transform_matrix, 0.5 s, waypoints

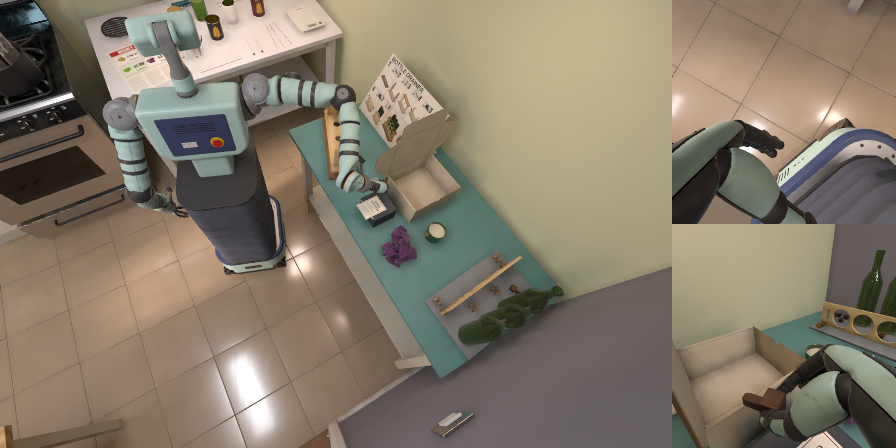R -249 -657 974, 55 -44 -71, -64 -77 -1, 9, tips 14 25 105, 13 55 105, 6 38 53. L 31 267 468, 15 -77 -62, -1 -63 78, 81, tips 13 10 103, 18 -89 104, 3 -90 105. Base. Camera -892 -315 2036, 42 -11 -90, -16 -99 4
right matrix: 0.544 -0.638 0.546 -0.249 -0.461 -0.770 -0.440 -0.657 0.701 -0.012 -0.713 0.974; gripper: 0.009; thumb: 0.014 0.025 0.105; index: 0.013 0.055 0.105; middle: 0.006 0.038 0.053
left matrix: 0.989 -0.013 0.148 0.031 0.107 -0.627 -0.772 0.267 0.103 0.779 -0.619 0.468; gripper: 0.081; thumb: 0.013 0.010 0.103; index: 0.018 -0.089 0.104; middle: 0.003 -0.090 0.105
base: 0.000 0.000 0.000

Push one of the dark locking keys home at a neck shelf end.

right matrix: 0.624 -0.546 0.559 -0.262 -0.441 -0.837 -0.324 -0.554 0.644 -0.044 -0.763 0.944; gripper: 0.000; thumb: 0.015 0.033 0.103; index: 0.014 0.046 0.103; middle: 0.006 0.037 0.053
left matrix: 0.988 -0.009 0.153 0.031 0.113 -0.632 -0.767 0.267 0.104 0.775 -0.623 0.468; middle: 0.003 -0.089 0.105
